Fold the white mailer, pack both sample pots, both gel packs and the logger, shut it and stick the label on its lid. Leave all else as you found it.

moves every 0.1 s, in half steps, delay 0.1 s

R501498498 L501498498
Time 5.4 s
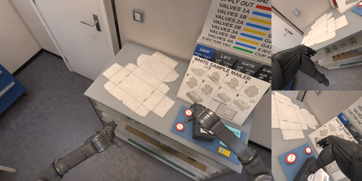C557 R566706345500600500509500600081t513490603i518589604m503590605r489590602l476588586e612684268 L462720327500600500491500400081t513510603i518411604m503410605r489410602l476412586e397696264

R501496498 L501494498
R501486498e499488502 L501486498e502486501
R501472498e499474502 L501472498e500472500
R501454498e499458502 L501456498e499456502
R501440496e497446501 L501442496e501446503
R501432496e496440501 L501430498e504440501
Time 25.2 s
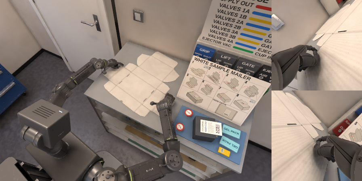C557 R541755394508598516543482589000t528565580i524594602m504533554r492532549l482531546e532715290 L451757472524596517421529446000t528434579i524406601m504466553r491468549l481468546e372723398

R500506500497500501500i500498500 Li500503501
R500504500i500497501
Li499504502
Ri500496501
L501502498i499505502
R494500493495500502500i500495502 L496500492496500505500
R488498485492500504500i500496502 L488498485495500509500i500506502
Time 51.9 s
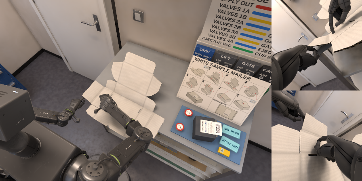C557 R435754392495599510460488591000t527565579i523595601m504533553r492532549l482531546e498700313 L395758395514587548474550417000t528434580i524410603m504466553r491468549l481468546e316697353

Ri501482505 L508436503487544506500
Ri501481505 L515440501487546506500
Ri501481505 L520446499486548508500
Ri501480505 L525450496486548508500i500497498
L531458492488548509500i500497498
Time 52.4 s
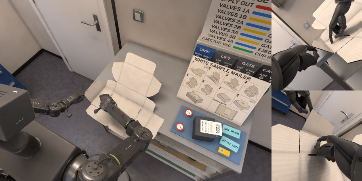C557 R435754392495599510460488591000t527565579i524595601m504533553r492532549l482531546e498700313 L397747396523591535448542425000t528434580i524408602m504466553r491468549l481468546e309681358

Ri501480505 L538468490488546509500
Ri500479505 L547478487490546509500i501498499
L548484490492544510500
Ri500478505 L513482505i502499500
L467476520497512501500i502499500
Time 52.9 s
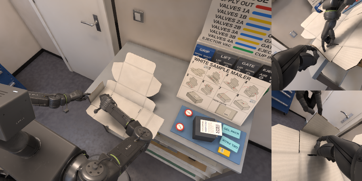C557 R435754392495599511460488591000t527565579i524594601m504533553r492532549l482531546e498700313 L405742394525595521425532442000t528434580i523407601m504466553r491468549l481468546e309675361

L431462520498494499500
Ri500478505 L420454509498484499500
Ri500477505 L439460499499486502500i501500500
hold
Li500501500
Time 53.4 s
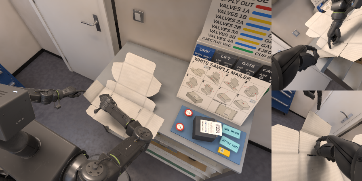C557 R435753392495599511460488591000t527565579i525593602m504533553r492532549l482531546e498700313 L393735396524595520427532439000t528434580i525407601m504466553r491468549l481468546e304663359

Li499501500
hold
hold
R503490492i498478504 L502500465501498498500
R505468491 L506500432
R525450484492494499500i498480504 L510502403504498495500
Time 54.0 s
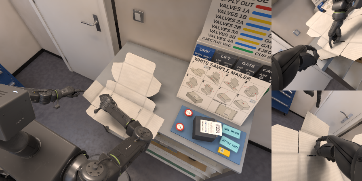C557 R435753392495599511460488591000t527565579i526591602m504533553r492532549l482531546e498700313 L392734396524595521427531439000t528434580i524408602m504466553r491468549l481468546e303660358

R551444476492488504500i498485502 L514504397504498495500
R584452463490482511500i500507499 L520510409505498493500
R609470453488476515500i501514498 L529516427505496493500
R628482447487472519500i501514498 L536526436507496494500
R635488445486470520500i500510498 L544532433507494494500
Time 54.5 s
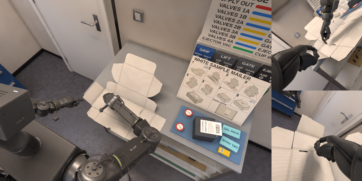C557 R446745387491600504453492588000t527565580i524579605m504533553r492532549l482531546e510693309 L395736378526594524430535438000t528434580i524408601m504466553r491468549l481468546e303664357

R637490446488472521500i500508497 L549538412507494492500e531608492
R630496447488474521500 L550542393507494492500
R603518457491478518500 L545548382507494492500
R571542469493484512500 L536554385507494492500
R538554482 L528562412507496492500
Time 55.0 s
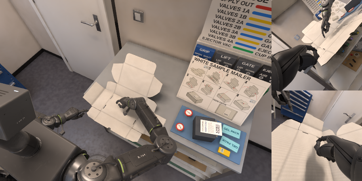C557 R470745377479598493438492578000t527565579i524592602m504533553r492532549l482531546e522686296 L404744362530591529434542437000t528434580i524408601m504466553r491468549l481468546e308684355

R518552492499496504500 L524570441507498492500
R506548496 L521574465507498492500
R501544496 L518574479507500492500
R501530498 L513554488
hold
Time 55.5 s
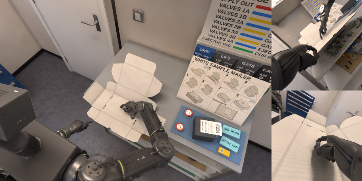C557 R475754375475596491435490576000t527565579i526594601m504533553r492532549l482531546e520691294 L410757350534587535438549438000t528434580i524408601m504466553r491468549l481468546e315701346

Ri497496502
Ri496494503
hold
Ri495492504
R497512497i495491504 L502502501
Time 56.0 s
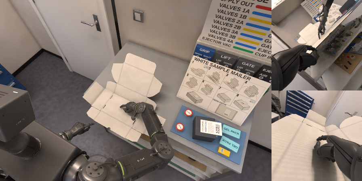C557 R476755375473596493436488576000t527565579i527598599m504533553r492532549l482531546e519692294 L410761349535587536438550439000t528434580i524408601m504466553r491468549l481468546e316703345

Ri494490504 L512510496500498500500
Ri494492504 L526520493500496500500e528532493
Ri494491504e500492511 L536524500500494500500e536538494
L542518513
Ri494490504 L539500527
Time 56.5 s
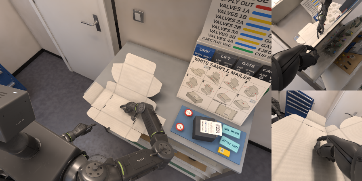C557 R475755375473596493436487576000t527565579i526598600m504533553r492532549l481531546e519692294 L414764349535586537440550438000t528434580i524408601m504466553r491468549l481468546e319707344

Ri494489505 L534480534
Ri494488505 L524456532497502501500
Ri494487505 L518436528497506503500i500500501
Ri495486505 L514426526493510508500i500497499
Ri496485505 L515422529490516511500i500496499
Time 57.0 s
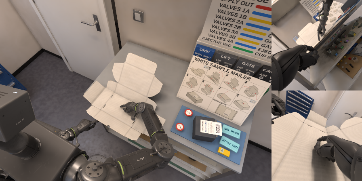C557 R475755375473596493436487576000t527565579i523598600m504533553r492532549l482531546e520692294 L420758354534587535439549438000t528434580i524413604m504466553r491468549l481468546e322708347

Ri496484505 L521422535486520514500i501493497e498454563
Ri497483505 L527428544486524516500i501491497e506450572
Ri497482506 L532436552485524518500i501491496e515450576
Ri497481505 L536446558484526520500i501493497
L541460564484526522500i501493497
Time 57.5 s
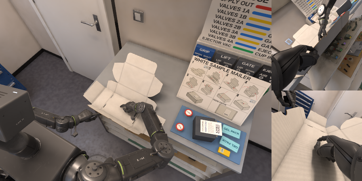C557 R475755375473596493436487576000t527565579i523598600m504533553r492532549l481531546e520692294 L424745362528593523426536443000t528434580i523411603m504466553r491468549l481468546e322700358

Ri497480506 L543474569486526520500i501492497
L542490571489520517500i501490496
Ri498480506 L540504566491514512500i501490496
Ri498478506 L534516557495508507500i500489496
L524518539
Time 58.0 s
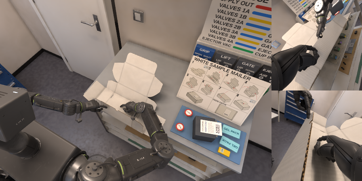C557 R475755375473596494436487576000t527565579i524597600m504533553r492532549l482531546e520692294 L431742374519598511415522453000t528434580i526409602m504466553r491468549l481468546e329692370

Ri497477506 L501498503501498498500
Ri497476506 L478476462504492495500i498495498
L457474427509484488500i498498499e457510461
Ri497475506 L446480414511478483500i497500500e449516447
L446472448507484486500
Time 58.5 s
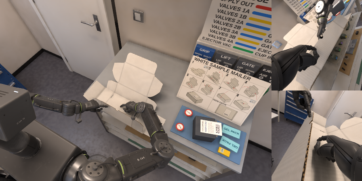C557 R475755375473596494436487576000t527565579i525597600m504533553r492532549l482531546e520692294 L429741371522597514417526450000t528434580i525401599m504466553r491468549l481468546e328693369

Ri497474506 L449454499501496496500i498501500
L444436548495512509500i499502501
Ri497473506 L435426574491524518500i500502501
L430432570489530519500i501504502
Ri496472506 L432444563491532518500
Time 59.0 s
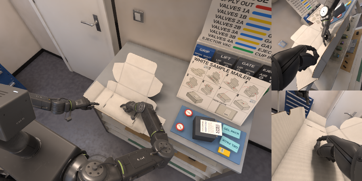C557 R475755376473596494436487576000t527565579i525596600m504533553r492532549l482531546e520692294 L418731374520597513415524453000t528434580i523405601m504466553r491468549l481468546e317682367

Ri496472506 L447458576493532514500
Ri496471506 L462468603493530512500
Ri496470506 L474472625494530511500
Ri496470505 L480474629495528509500
Ri496469505 L489478594499522504500
